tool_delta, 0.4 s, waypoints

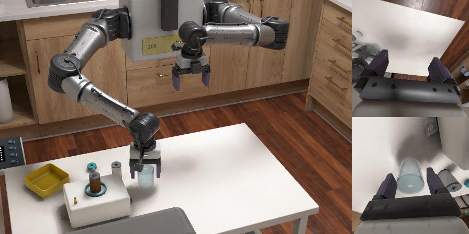R -85 1008 1286, 0 100 0, -100 0 -5, 70. L 60 795 1501, 0 100 0, 94 0 35, 94. Camera 1064, 1 53 85, 100 -1 0

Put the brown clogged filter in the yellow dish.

R509512420500500500500 L500500500
